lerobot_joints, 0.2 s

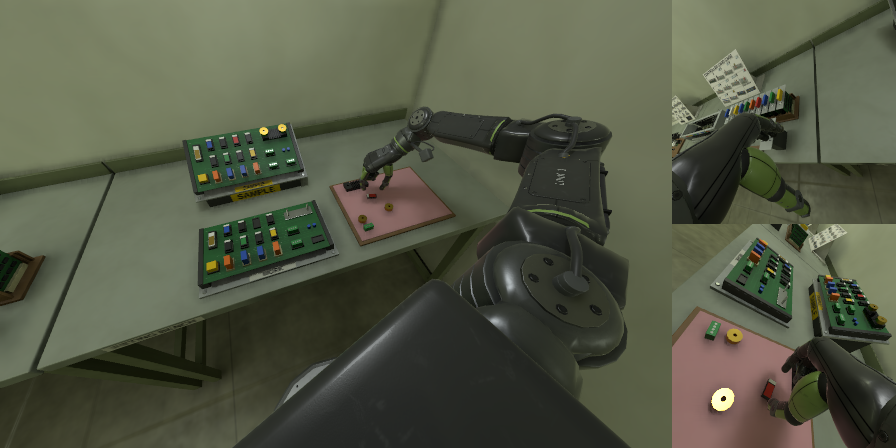R joints 93 78 -109 75 134 -61 -78, 448 -463 47, 1 3 -100, 53 85 3, 26, tips 15 18 124, 15 76 125, 6 43 74, -10 40 66, -22 39 60. L joints 67 74 -33 116 71 -98 43, 437 379 263, -1 0 -100, -98 -20 1, 96, tips 15 12 123, 21 -106 124, 4 -106 125, -13 -107 122, -28 -104 102. Torso joints 372. Base. Head -36 51. Camera 83 -46 523, 51 -38 -77, -59 -80 0
{"right_j1.pos": 93.0, "right_j2.pos": 78.4, "right_j3.pos": -109.0, "right_j4.pos": 75.3, "right_j5.pos": 134.1, "right_j6.pos": -61.0, "right_j7.pos": -77.6, "right_grip.pos": 27, "right_thumb_x.pos": 15.2, "right_thumb_y.pos": 18.5, "right_thumb_z.pos": 124.4, "right_index_x.pos": 14.9, "right_index_y.pos": 75.5, "right_index_z.pos": 125.1, "right_middle_x.pos": 6.2, "right_middle_y.pos": 43.2, "right_middle_z.pos": 73.9, "right_ring_x.pos": -9.9, "right_ring_y.pos": 40.2, "right_ring_z.pos": 65.7, "right_little_x.pos": -21.7, "right_little_y.pos": 38.8, "right_little_z.pos": 59.6, "left_j1.pos": 67.0, "left_j2.pos": 73.6, "left_j3.pos": -33.4, "left_j4.pos": 115.6, "left_j5.pos": 71.1, "left_j6.pos": -98.4, "left_j7.pos": 42.6, "left_grip.pos": 100, "left_thumb_x.pos": 15.0, "left_thumb_y.pos": 12.0, "left_thumb_z.pos": 123.1, "left_index_x.pos": 21.1, "left_index_y.pos": -105.6, "left_index_z.pos": 124.2, "left_middle_x.pos": 4.0, "left_middle_y.pos": -106.2, "left_middle_z.pos": 125.3, "left_ring_x.pos": -12.5, "left_ring_y.pos": -106.9, "left_ring_z.pos": 121.5, "left_little_x.pos": -28.1, "left_little_y.pos": -104.4, "left_little_z.pos": 102.2, "t1.pos": 371.6, "forward.pos": 0.0, "left.pos": 0.0, "turn_left.pos": 0.0, "pan.pos": -36.5, "tilt.pos": 50.7}

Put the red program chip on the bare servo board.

{"right_j1.pos": 90.2, "right_j2.pos": 77.7, "right_j3.pos": -109.0, "right_j4.pos": 74.2, "right_j5.pos": 135.7, "right_j6.pos": -58.9, "right_j7.pos": -79.6, "right_grip.pos": 27, "right_thumb_x.pos": 15.3, "right_thumb_y.pos": 18.6, "right_thumb_z.pos": 124.4, "right_index_x.pos": 14.9, "right_index_y.pos": 75.4, "right_index_z.pos": 125.1, "right_middle_x.pos": 6.1, "right_middle_y.pos": 43.3, "right_middle_z.pos": 74.1, "right_ring_x.pos": -9.9, "right_ring_y.pos": 40.3, "right_ring_z.pos": 65.7, "right_little_x.pos": -21.5, "right_little_y.pos": 38.7, "right_little_z.pos": 59.6, "left_j1.pos": 67.0, "left_j2.pos": 73.6, "left_j3.pos": -33.4, "left_j4.pos": 115.6, "left_j5.pos": 71.1, "left_j6.pos": -98.4, "left_j7.pos": 42.6, "left_grip.pos": 100, "left_thumb_x.pos": 15.0, "left_thumb_y.pos": 12.0, "left_thumb_z.pos": 123.1, "left_index_x.pos": 21.1, "left_index_y.pos": -105.6, "left_index_z.pos": 124.2, "left_middle_x.pos": 4.0, "left_middle_y.pos": -106.2, "left_middle_z.pos": 125.3, "left_ring_x.pos": -12.6, "left_ring_y.pos": -106.9, "left_ring_z.pos": 121.5, "left_little_x.pos": -28.2, "left_little_y.pos": -104.4, "left_little_z.pos": 102.2, "t1.pos": 371.6, "forward.pos": -0.2, "left.pos": -0.1, "turn_left.pos": 0.0, "pan.pos": -36.5, "tilt.pos": 50.7}
